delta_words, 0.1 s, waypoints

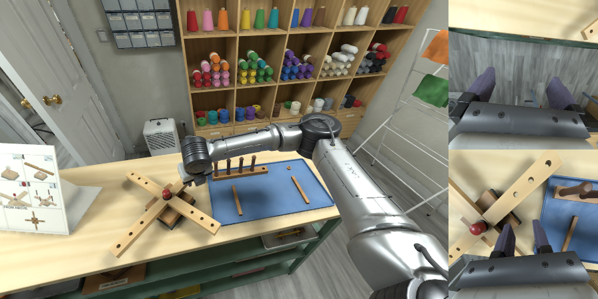R -101 484 387, -16 94 30, 89 0 46, 34. L -504 363 13, -3 96 28, 99 -1 13, 94. Base. Camera 1469, 0 67 74, 100 0 0

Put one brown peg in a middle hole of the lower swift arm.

R right 74 down 20 away 40 tipaway 1 cw 7 L right 0 tipaway 0 B500500500
